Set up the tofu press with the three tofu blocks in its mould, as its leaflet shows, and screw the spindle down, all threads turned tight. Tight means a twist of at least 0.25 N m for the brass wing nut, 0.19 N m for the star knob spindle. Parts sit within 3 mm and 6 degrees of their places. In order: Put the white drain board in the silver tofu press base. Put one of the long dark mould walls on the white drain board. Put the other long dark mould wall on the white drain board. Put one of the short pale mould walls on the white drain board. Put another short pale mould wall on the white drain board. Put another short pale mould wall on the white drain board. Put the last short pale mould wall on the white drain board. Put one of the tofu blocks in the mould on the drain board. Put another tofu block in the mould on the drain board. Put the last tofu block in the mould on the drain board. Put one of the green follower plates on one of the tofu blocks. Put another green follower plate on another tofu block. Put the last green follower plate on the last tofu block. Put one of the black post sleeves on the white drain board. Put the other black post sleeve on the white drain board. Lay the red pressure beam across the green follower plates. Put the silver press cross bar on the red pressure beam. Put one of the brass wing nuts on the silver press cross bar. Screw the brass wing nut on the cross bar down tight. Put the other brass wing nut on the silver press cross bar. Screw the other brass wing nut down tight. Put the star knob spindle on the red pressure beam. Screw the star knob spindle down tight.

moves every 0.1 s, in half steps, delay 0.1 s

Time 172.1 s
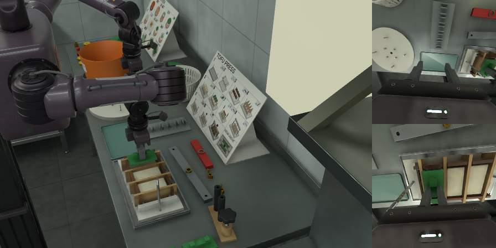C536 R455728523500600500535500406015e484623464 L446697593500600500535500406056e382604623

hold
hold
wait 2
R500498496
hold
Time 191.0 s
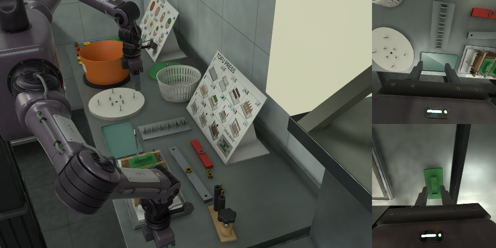C536 R476745433500600500543500410032e453625383 L446697593500600500535500406056e382604623

R497518499500500500500e513510511
R497508499
hold
hold
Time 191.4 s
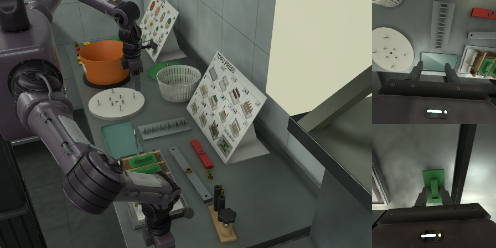C536 R476749433500600500543500410032e454626384 L446697593500600500535500406056e382604623

R497498499500500500475
hold
R498500501
hold
hold
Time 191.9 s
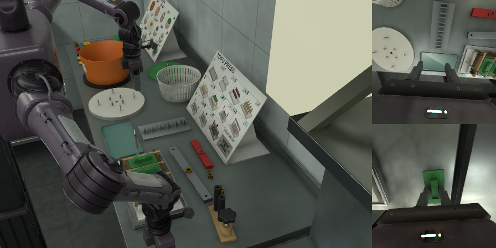C536 R477749433500600500543500410015e454626384 L446697593500600500535500406056e382604623

hold
hold
hold
R497482499
R498462501
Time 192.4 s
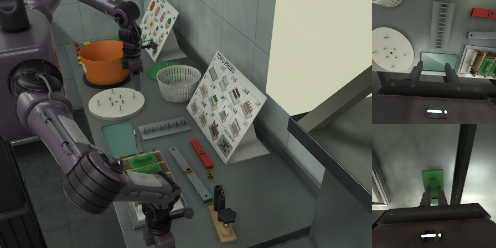C536 R476747433500600500543500410015e454626383 L446697593500600500535500406056e382604623

R496442509
R493424517
R493410529500502500500
R491404539
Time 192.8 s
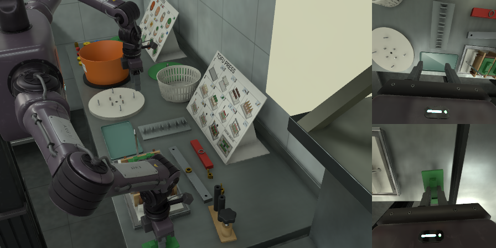C536 R476731437500600501542501409015e448622379 L446697593500600500535500406056e382604623

R491402541498502501500
R492400543
R490402544
R488408550501502502500
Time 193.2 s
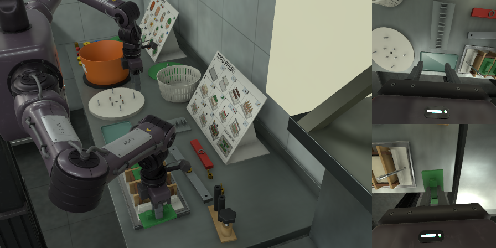C536 R474709446500600500541500409015e450620380 L446697593500600500535500406056e382604623

R486428562500504500500e558478539 Le504502500
R483452578498504501500e579470557
R483474594500504500500e590460586
R480492606500504500500e593448604
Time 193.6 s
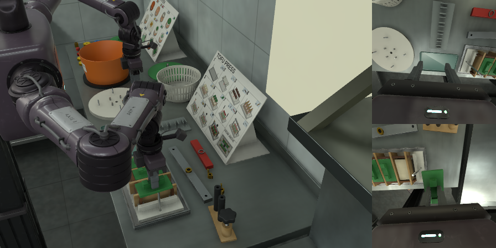C536 R471698463500600500538500408015e465613392 L446697593500600500535500406056e382605623

R479502605500504500500e582444617
R480512597500504500500e565454620
R482534580e549488603
R485556560503502501500e535522581
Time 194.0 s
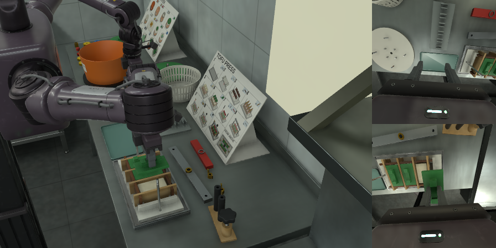C536 R468702484500600499536499407015e480605418 L446697593500600500535500406056e382604623

R489578542503502501500e526548565
R493590529502502499500e520564553
R494582519
R497562511
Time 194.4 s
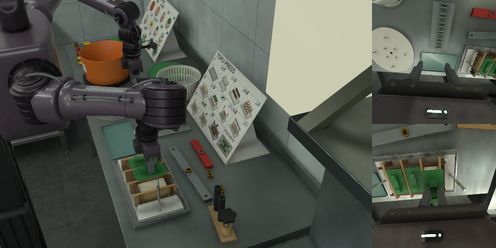C536 R466720492500600499535499406015e485616430 L446697593500600500535500406056e382605623

R498540505
R497526499
R496516497
R499510498
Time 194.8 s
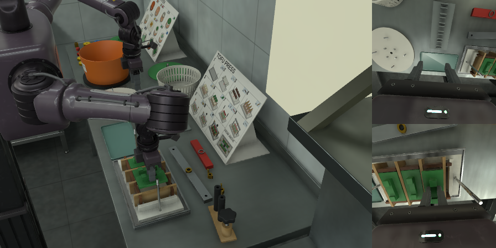C536 R466727493500600500535500406015e485621432 L446697593500600500535500406056e382605623

hold
R499500498
hold
hold
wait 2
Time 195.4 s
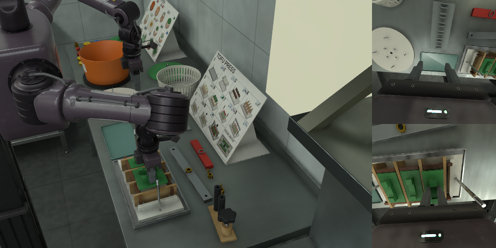C536 R466728493500600500535500406015e485621432 L446697593500600500535500406056e382605623

R500500496
hold
hold
R498498496
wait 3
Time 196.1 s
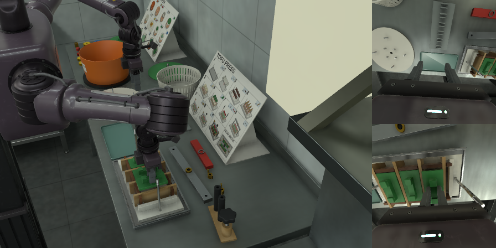C536 R466728493500600500535500406015e485621432 L446697593500600500535500406056e382605623

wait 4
R500500500
hold
R500504500
R499508498
R499510498
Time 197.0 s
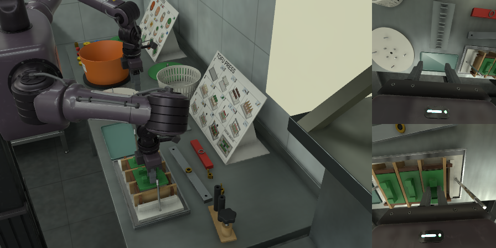C536 R466729493500600500535500406015e485622433 L446697593500600500535500406056e382605623

R499510498
R499498498
R498498496
hold
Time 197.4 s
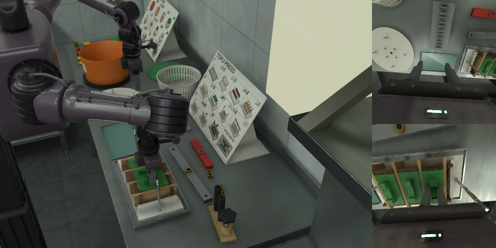C536 R466730493500600500535500406015e485622433 L446697593500600500535500406056e382605623

hold
hold
hold
hold
R499492498
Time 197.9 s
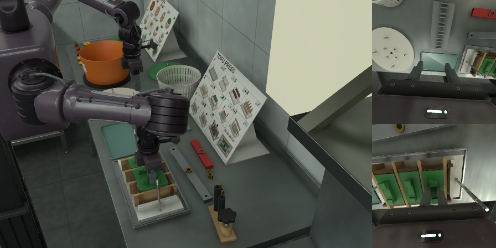C536 R466730493500600500535500406015e485622433 L446697593500600500535500406056e382605623

R501484497
R500480496
R498484496
R499494498
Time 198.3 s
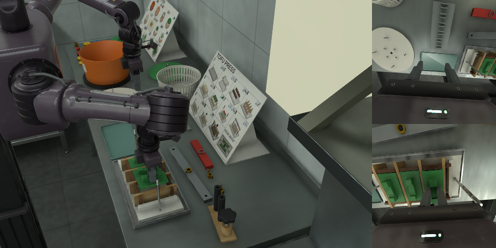C536 R467726493500600500535500406015e485621431 L446697593500600500535500406056e382605623

R499504498
R499508498
R499508498
hold
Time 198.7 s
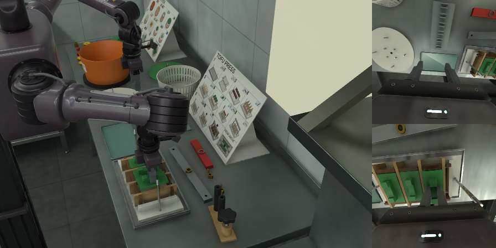C536 R467728493500600500535500406015e485621432 L446697593500600500535500406056e382605623

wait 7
R497500499
hold
R497502499
R499504498
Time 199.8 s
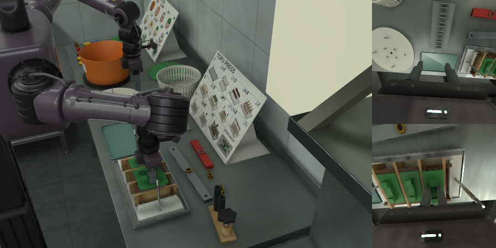C536 R467728493500600500535500406015e485622432 L446697593500600500535500406056e382605623

R499504498
R498504496
R498504496
R497502499
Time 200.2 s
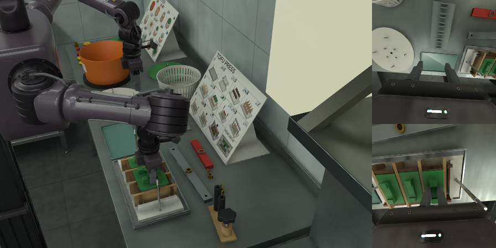C536 R467729493500600500535500406015e485623432 L446697593500600500535500406056e382605623

hold
R496500497
R497502495
R501502493
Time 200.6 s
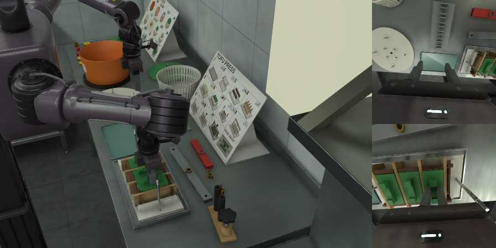C536 R466730493500600500535500406015e485623432 L446697593500600500535500406056e382605623

R502502495
R502504499
hold
R496500502
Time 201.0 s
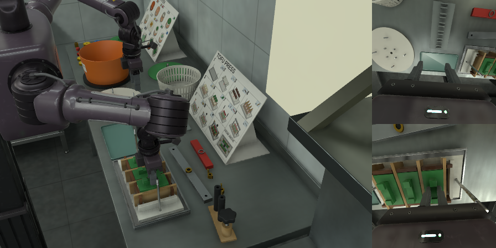C536 R467730493500600500535500406015e485623433 L446697593500600500535500406056e382605623

R495500498
R495500496
R497502495
R500506496
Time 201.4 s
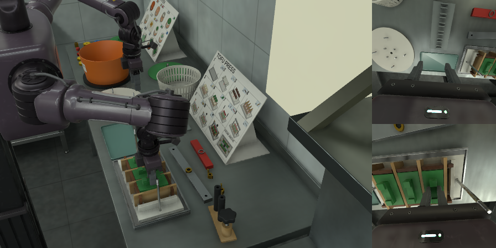C536 R466731493500600500535500406015e485623433 L446697593500600500535500406056e382605623

R502506499
hold
hold
hold
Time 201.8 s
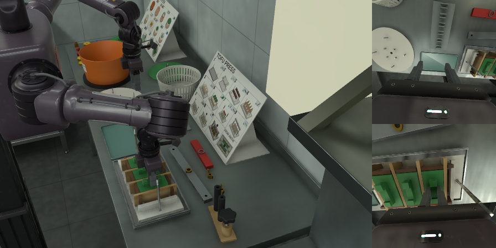C536 R467732493500600500535500406015e485624433 L446697593500600500535500406056e382605623

R498500496500500500511
hold
hold
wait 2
R499498498
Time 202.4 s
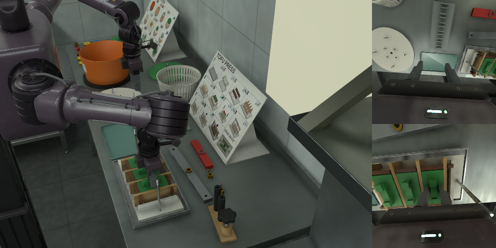C536 R467732493500600500535500406026e485624433 L446697593500600500535500406056e382605623

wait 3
R499482498
R499464498
R505452497500506500500
R515448494500516500512
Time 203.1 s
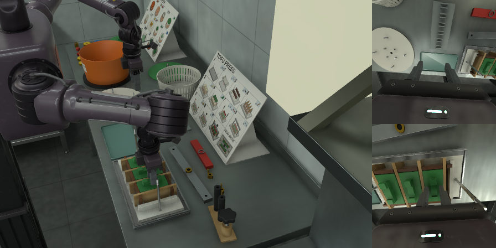C536 R467727493500600500534500406026e485620431 L446697593500600500535500406056e382605623

R542458486500538500500
R568474479500558500500e492482468
R587486476500574500500
R599492473500584500500
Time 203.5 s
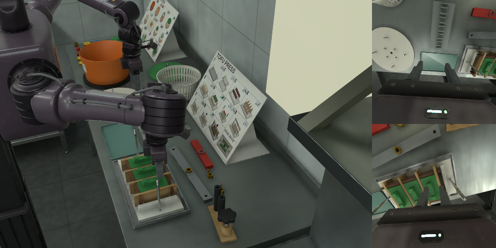C536 R478719490500600500500500400037e483617423 L445697593500600500535500406056e382605623

R603496471500588500500
R601498472500588500500
R601496472500586500500
R599496473499584498500e501504511
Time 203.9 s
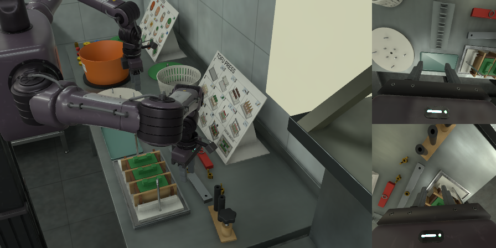C536 R502718484499600500437500422038e482619420 L446697593500600500535500406056e382605623

R583504478499572498500e506506519
R566510483501558497500
R537514489501536497500
R514514492500514500500
